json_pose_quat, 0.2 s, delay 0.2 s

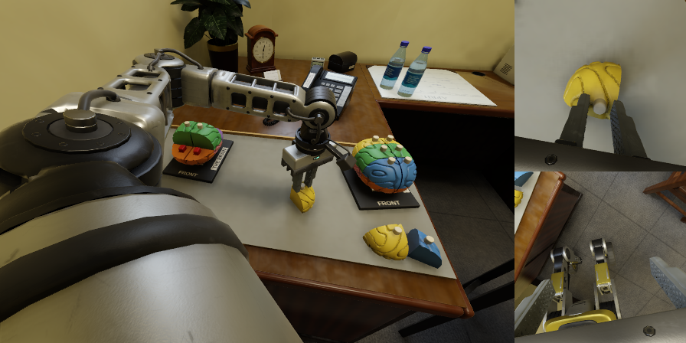R 299 -165 1103, 0 0 -100, 0 -100 0, 110. L 392 296 824, 0 0 -100, -99 13 0, 25. Base. Head 54 45. Camera 87 66 1232, 41 58 -71, 81 -58 0
{"right": {"position": [0.299, -0.165, 1.103], "rotation": [0.000, 1.000, 0.000, 0.000], "gripper": 0.110}, "left": {"position": [0.392, 0.296, 0.824], "rotation": [0.001, -0.661, 0.751, -0.002], "gripper": 0.025}, "base": [0.000, 0.000, 0.000], "head": [0.948, 0.784]}

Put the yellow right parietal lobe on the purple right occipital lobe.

{"left": {"position": [0.392, 0.296, 0.825], "gripper": 0.000}}
